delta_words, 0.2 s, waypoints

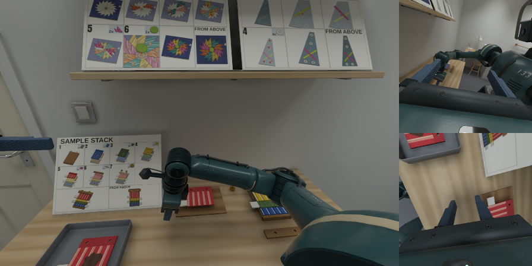R -102 422 365, -23 96 17, -6 -19 98, 44. L -256 120 178, 98 7 19, 19 -3 -98, 110. Base. Camera 534, 0 39 92, 100 0 0

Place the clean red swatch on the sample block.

R right 23 down 12 away 47 tipnear 4 ccw 1 tipleft 2 L right 0 B500500500
